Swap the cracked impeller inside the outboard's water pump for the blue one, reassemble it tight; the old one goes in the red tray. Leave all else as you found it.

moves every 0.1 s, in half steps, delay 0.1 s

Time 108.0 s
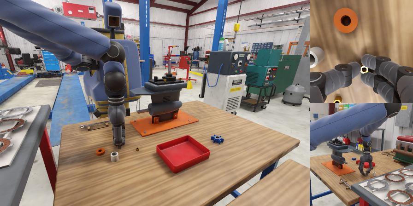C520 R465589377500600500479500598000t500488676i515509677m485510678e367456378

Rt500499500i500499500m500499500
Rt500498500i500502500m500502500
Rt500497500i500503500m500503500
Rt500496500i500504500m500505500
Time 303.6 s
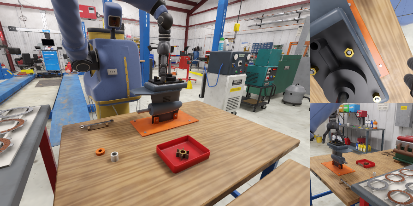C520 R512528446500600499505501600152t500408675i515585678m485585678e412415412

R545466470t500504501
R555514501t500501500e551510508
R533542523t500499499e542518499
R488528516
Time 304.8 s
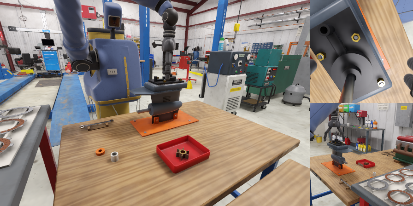C520 R520527444499600500506500600148t500414677i515585678m485585678e415415414

R459504504
R452498507
R460498514t500507502
R473496512t500509503
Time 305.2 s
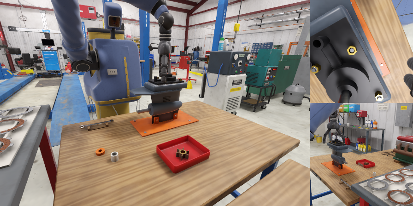C520 R513529445500600499505501600152t500408675i515585678m485585678e412416412

R484480505t500506502
R493452501t500501500
R499446502t500499499e480476519
R500466504t500498499e490484513
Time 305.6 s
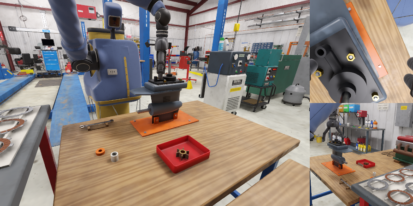C520 R510521445500600500506500600147t500415677i515585678m485585678e406413413

Re499496502
Rt500499500
hold
hold
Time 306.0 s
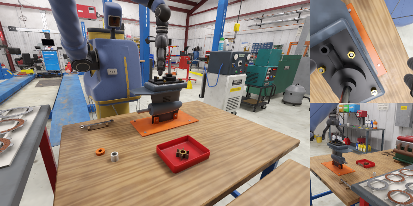C520 R510520445500600500506500600149t500414676i515585678m485585678e406412414

R518498480500514500500
R539498455500528500500
R550500443500534500500e532516495
R546500448498538499500e531514497
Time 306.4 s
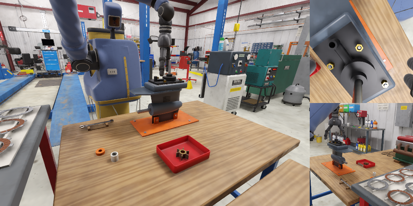C520 R515520439500600501519499598149t500413676i515585678m485585678e409414413

R528498470497558501500e521518491
R510496490497582501500e511524481
R501498503498596499500e507526476
R500498504498598499500
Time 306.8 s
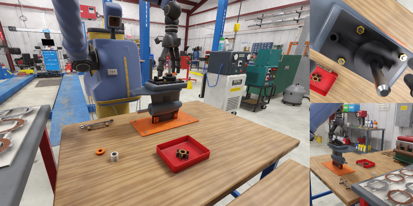C520 R520520433499600500562500579149t500413676i515585678m485585678e413417411

R501498503497596501500
R501498503497596501500e507518488
R502498504497594501500e499492506
R500498504500590500500e498494503
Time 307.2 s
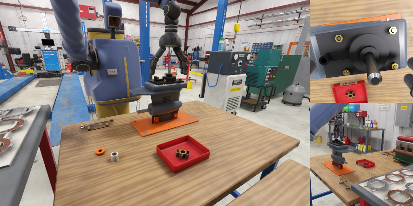C520 R520520433500600500599500512149t500413676i515585678m485585678e414421408

R500496504500592500500
R501498503500592500500e504524481
R502500501500564500500
R501500503498528499500
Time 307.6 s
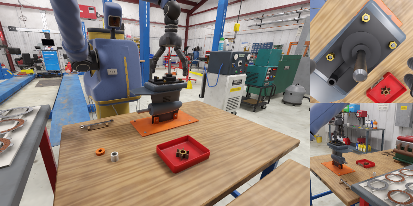C520 R520520433500600500590500457149t500413676i515585678m485585678e414422406

hold
hold
R508530474e502486513
R514556455e505476524
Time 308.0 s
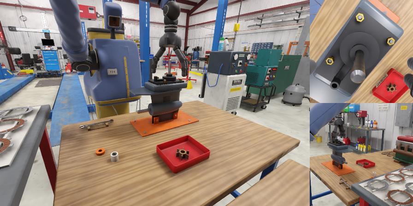C520 R520521433501600500588499452149t500413676i515585678m485585678e414423406

R515544481e513482521
R518516524500500500500e522494515
R533500544e535500515
R542494540t500506502
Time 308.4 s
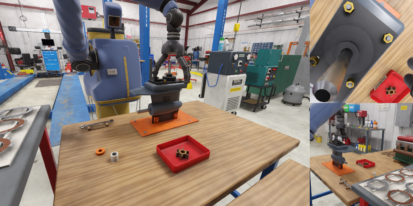C520 R524529432499600500588501453152t500406674i515585678m485585678e418419411

R504470518t500510504
R457454494t500509504
R455482465t500502501
R489530455t500499500e492520477
